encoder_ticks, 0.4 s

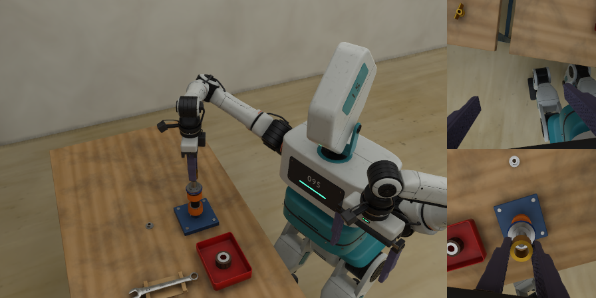R joints 139 68 -108 112 -62 108 -91, 351 -328 221, 0 0 -100, -68 -74 0, 31. L joints -2 133 44 115 -34 98 -132, 279 247 300, 0 0 -100, 0 -100 0, 128. Torso joints 275. Base. Camera 924 501 1129, -50 -59 -63, -76 65 0
3626,2817,820,3327,1338,3281,1012,31,2021,3561,2544,3357,1658,3164,547,128,275,0,0,2048

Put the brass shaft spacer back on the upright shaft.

3592,2842,812,3364,1306,3248,1016,22,2021,3561,2544,3358,1658,3164,547,128,275,0,0,2048
